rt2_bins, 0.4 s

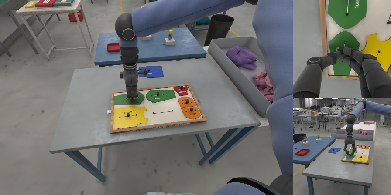R 654 -10 40, -2 4 -100, -100 0 2, 3, tips 0 -14 176, 15 12 178, -15 12 178. Base. Camera 134 -15 606, 65 -9 -76, -15 -99 0

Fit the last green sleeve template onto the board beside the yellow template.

0 128 128 128 128 128 128 231 128 126 128 128 130 128 128 130 128 128 128 128
